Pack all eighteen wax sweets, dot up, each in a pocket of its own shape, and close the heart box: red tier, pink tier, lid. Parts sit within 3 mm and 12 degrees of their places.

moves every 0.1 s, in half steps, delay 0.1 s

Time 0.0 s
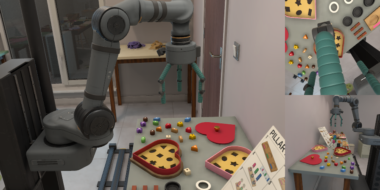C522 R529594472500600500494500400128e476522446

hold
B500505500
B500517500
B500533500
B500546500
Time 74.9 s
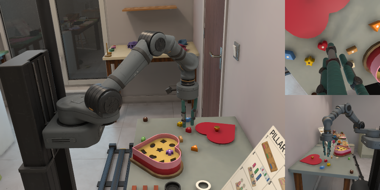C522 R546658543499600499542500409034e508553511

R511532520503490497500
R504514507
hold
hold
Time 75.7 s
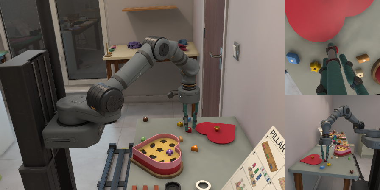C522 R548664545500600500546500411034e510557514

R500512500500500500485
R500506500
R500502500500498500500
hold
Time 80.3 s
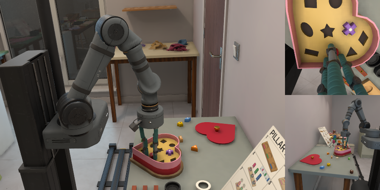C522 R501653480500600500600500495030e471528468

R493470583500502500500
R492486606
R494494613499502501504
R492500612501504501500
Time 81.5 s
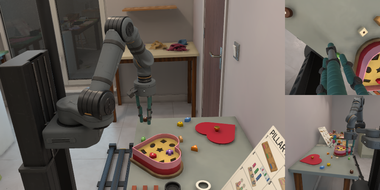C522 R496650544500600499600500491034e477536507

R494522607503504500500
R492526606
R494532599
R498536574
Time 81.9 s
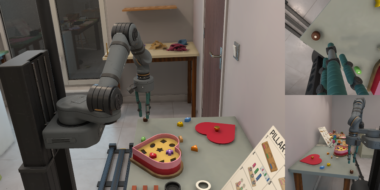C522 R494656571499600499599500489034e480547530

R499536545501502499500
R501522518
hold
hold
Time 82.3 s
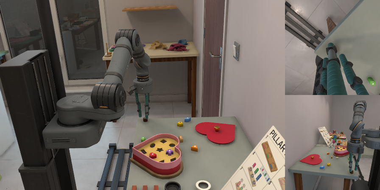C522 R494662580500600499599500487034e481552536

hold
R500514500
R501526501
R501522501
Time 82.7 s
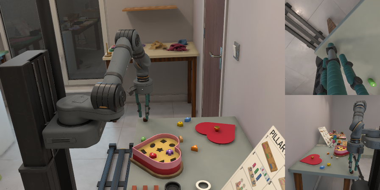C522 R494664579500600500599500488034e481554536

R500512500500500500486
R500506500
hold
hold
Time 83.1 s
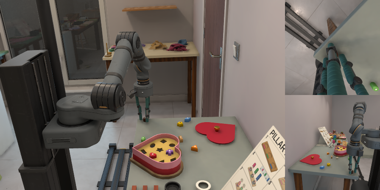C522 R494666580500600499599500488028e481555537

R501496499500502500500
R502476496
R503456486e495474472
R515448458
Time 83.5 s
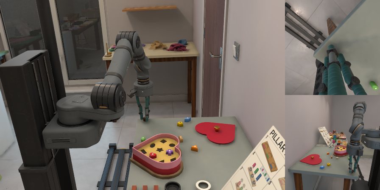C522 R495663579500600500599500487024e481552534

R526450429
R531458413
R533468406
R534476402
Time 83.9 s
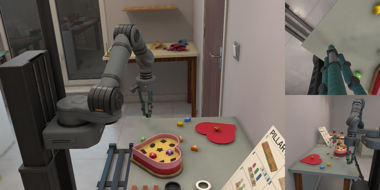C522 R499654566500600500599500487024e481544522

R536480401
R536482401
R534486402
R536490401
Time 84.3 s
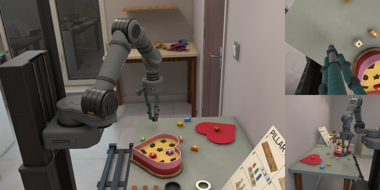C522 R507649544500600500599500487024e482537506

R537492399500500500500
R537492399
R536496401
R534502402
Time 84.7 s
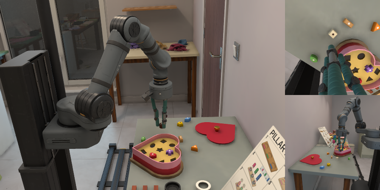C522 R516646519500600501599500487024e484533488

R534506408
R525512427e507508461
R517518451
R509512478
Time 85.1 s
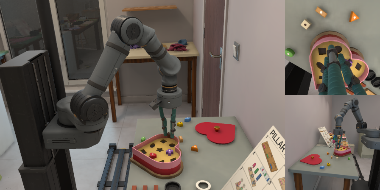C522 R521648502499600501599501487024e485533481

hold
hold
hold
hold
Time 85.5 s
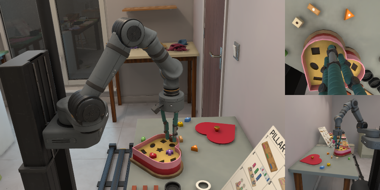C522 R523650500500600500599500487024e486534479

hold
hold
R499498501
hold
hold
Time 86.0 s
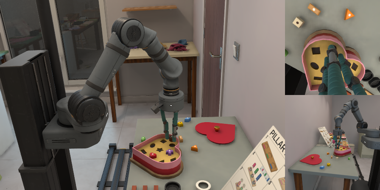C522 R522649500500600500599500487024e486534480

hold
R500512500
R500522497
R500526497
R500524500
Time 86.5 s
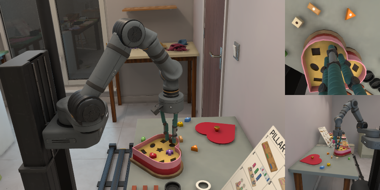C522 R522652499500600500599500487024e488536480

R500520500
R500516500
R500510500
hold
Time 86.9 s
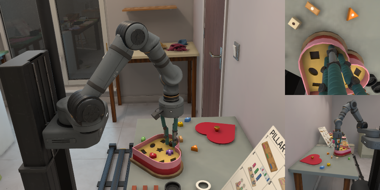C522 R522656500500600500599500487024e489538481

hold
R500500500500500500510
R500500500500500500508
hold
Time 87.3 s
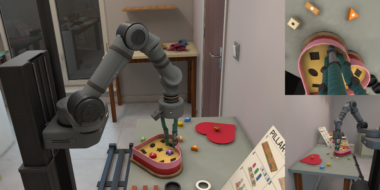C522 R522657500500600500599500487027e489538481

hold
R500496500
R500480500
R501460501
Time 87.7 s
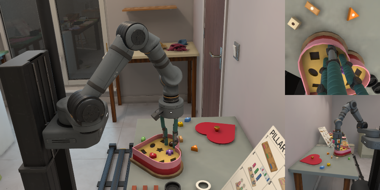C522 R522656500500600500599500487032e488537481

R503438506500502500500
R509432516500504500500
R524460543499512501500
R537500569499520501496
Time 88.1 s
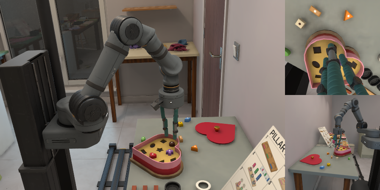C522 R523644501500600501599500485032e484532479

R541530579499524501500
R539546573500524500500
R531558559501522499500
R525566547501520499500e534550539
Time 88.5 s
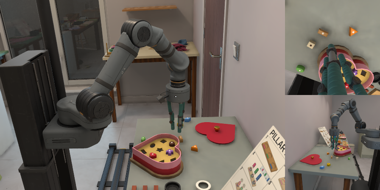C522 R532650518499600500594501467028e497541494

R516558529500516497500
R507546513500510497500
R501524504
R501506501501502499500
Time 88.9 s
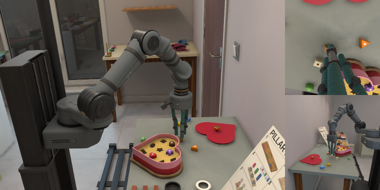C522 R535661523499600499591500458028e501548498

R500500500
hold
R500502500
R501514499
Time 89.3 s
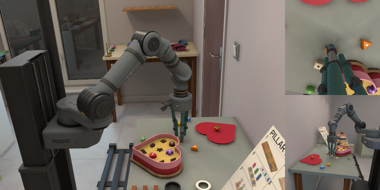C522 R535662524500600500590500457028e501548498

R500524497
R501522499
R500514500500500500486
hold
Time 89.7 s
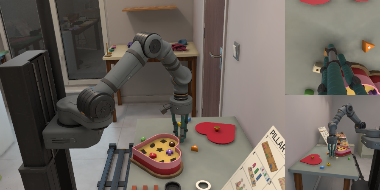C522 R535666523500600500590500457028e502551499

hold
R500500500500498500500
R500496500
R499476499500498500500
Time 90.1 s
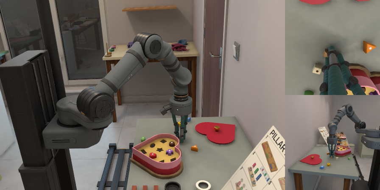C522 R535666523500600500591500458018e502551499

R494452497500496500500
R479432484500490500500
R463422469500484500500
R443430454500482500500
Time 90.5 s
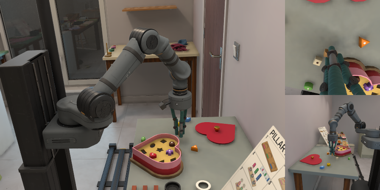C522 R532655521501600500593499463018e494540493

R430448443499482501500
R421464437500482503500
R419476434498482504500
R417488432498482504500
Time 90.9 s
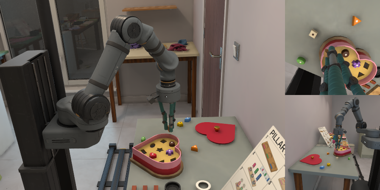C522 R517644509501600501597499476018e479530481

R416498431499482501500
R419510434499482501500
R423520438500484503500
R446530454500488503500
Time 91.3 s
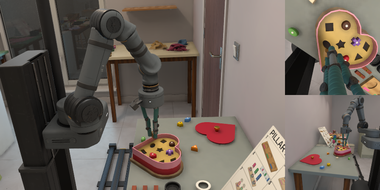C522 R499644494501600500599499490018e466525472

R468532472499492501500
R486520488
hold
hold
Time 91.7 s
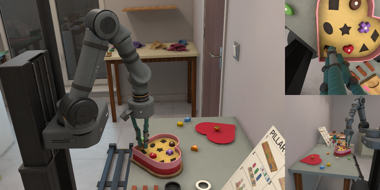C522 R492650489500600500600500495018e466526472

R500500500
R500502500
R499510499e500510503
R499520499
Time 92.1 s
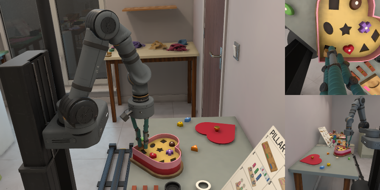C522 R492650489500600500600500495018e466526472

R500524500
R500524500
R500520500
R500516500
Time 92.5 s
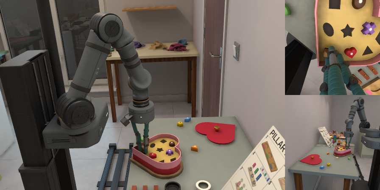C522 R492656489500600500600500495018e470529474

R500510500
hold
hold
R500500500500498500510
R500500500500500500508
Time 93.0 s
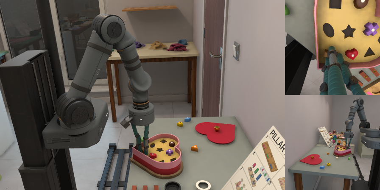C522 R492657489500600500600500495018e471530475

hold
hold
R500496500
R500478500
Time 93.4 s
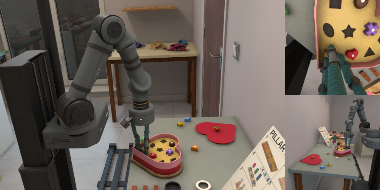C522 R492657489500600500600500495026e470530475

R500458506500498500500
R499450528500490500500
R498456557500484500500
R497478585499478501500
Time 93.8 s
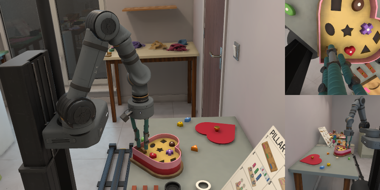C522 R492648493501600500600499500026e465525474

R497502599499472501508
R497522602500472500500
R495532597501472501500
R496542589501472501500
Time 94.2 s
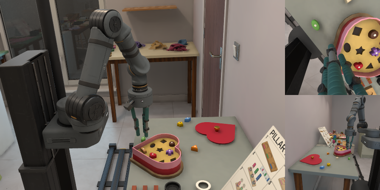C522 R492649514500600499598500519034e471529489

R497550579503474500500
R498552554503480500500e517538553
R499544528503488500500
R500524508
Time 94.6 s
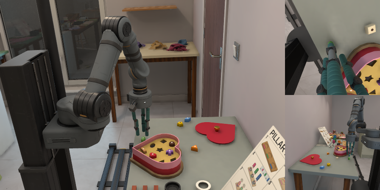C522 R491659528500600499594501535034e475536501

hold
R500500500
R500500500
R500502500
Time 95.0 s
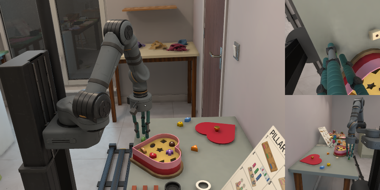C522 R491662529500600500593500537034e476538502

R501514499500498500500
R501524499499496499500
R503522500
R500512500500500500487
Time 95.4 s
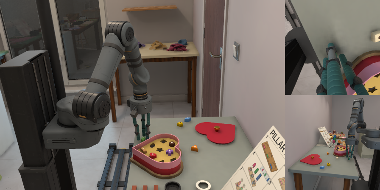C522 R491665529500600499592500539034e477540504

R500504500
R500502500
R500500500500502500500
R500498500
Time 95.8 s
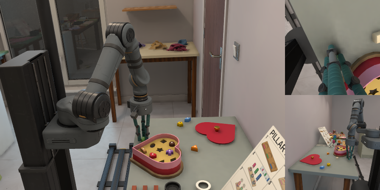C522 R491666529500600500593500538024e477541505

R501480499500502500500
R503458494500502500496
R508438479500506500500
R514428459500512500500
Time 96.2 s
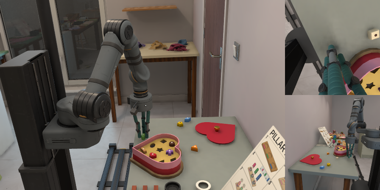C522 R492660528500600500593500536024e476537502

R525434439500514500500
R531450422499512501500
R534470416499512501500
R532490418499512501500
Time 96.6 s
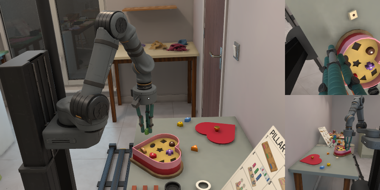C522 R497647514500600501596500527024e472529487

R525510439499510499500
R514522462499506499500
R505518485
hold
